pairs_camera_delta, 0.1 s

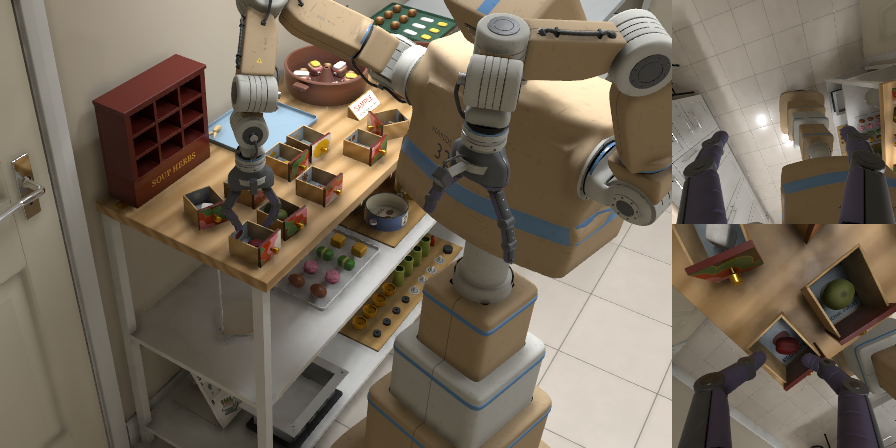R -175 -2 1733, -4 78 62, 97 -12 21, 41, tips 0 -29 146, 0 29 146. L 190 7 1191, -3 78 62, -68 -47 56, 126, tips 0 75 146, 0 -74 147. Base. Camera 1158, 4 -78 -62

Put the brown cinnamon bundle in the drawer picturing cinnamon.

R: position x=+1 y=-29 z=+10 rotation rx=+0.0 ry=+1.2 rz=+0.9 thumb thumb_x=+0 thumb_y=+0 thumb_z=+0 index index_x=+0 index_y=-1 index_z=+0 | L: position x=+0 y=+0 z=+0 | base forward=+0 left=+0 turn_left=+0.0
